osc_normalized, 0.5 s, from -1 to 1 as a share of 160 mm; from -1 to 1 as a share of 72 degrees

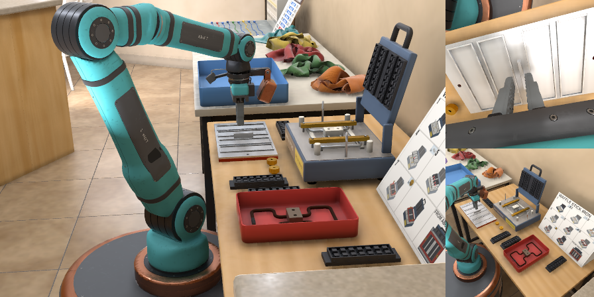R 159 278 72, 1 0 -100, -42 91 -1, 18. Camera 764 -1366 639, -35 87 -35, 93 36 -3

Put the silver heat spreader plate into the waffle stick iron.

[-0.005, -0.001, -0.029, 0.000, 0.000, 0.000, 0.67]
